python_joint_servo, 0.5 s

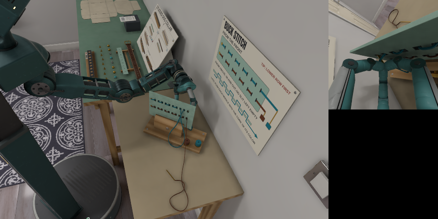R joints 32 58 56 -97 -89 -119, 416 -488 164, -52 -66 -54, 25 49 -84, 0, tips 0 -6 137, 9 5 137, -6 3 136. Torso joints 472. Base. Camera -194 -753 889, 56 37 -74, 59 -81 4
arm.servo_j([0.566, 1.010, 0.979, -1.700, -1.548, -2.082])
arm.gripper.move(0.000)
arm.move_thumb(0.000, -0.006, 0.137)
arm.move_index(0.009, 0.005, 0.137)
arm.move_middle(-0.006, 0.003, 0.136)
torso.move(0.472)
base.move(0.000, 0.000, 0.000)

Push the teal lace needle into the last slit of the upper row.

arm.servo_j([0.565, 1.024, 0.905, -1.702, -1.556, -2.026])
arm.move_thumb(0.000, -0.003, 0.135)
arm.move_index(0.002, 0.001, 0.134)
arm.move_middle(-0.002, 0.001, 0.133)
